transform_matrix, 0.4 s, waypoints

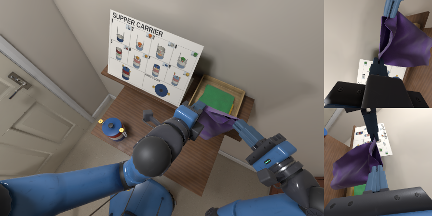R 515 -191 614, 54 80 -28, 46 0 89, 2. L 512 -68 620, 87 -20 -45, -46 0 -89, 2. Base. Camera 293 -51 1037, 36 17 -92, 47 -88 2
right matrix: -0.706 0.458 0.540 0.515 0.607 -0.003 0.795 -0.191 0.366 0.889 -0.276 0.614; gripper: 0.002
left matrix: -0.179 -0.464 0.868 0.512 -0.979 -0.005 -0.204 -0.068 0.099 -0.886 -0.453 0.620; gripper: 0.002
base: 0.000 0.000 0.000

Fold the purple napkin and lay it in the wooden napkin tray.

right matrix: -0.721 0.396 0.569 0.526 0.618 -0.005 0.786 -0.192 0.315 0.918 -0.241 0.658; gripper: 0.003
left matrix: -0.180 -0.399 0.899 0.524 -0.980 -0.003 -0.197 -0.067 0.082 -0.917 -0.390 0.662; gripper: 0.003
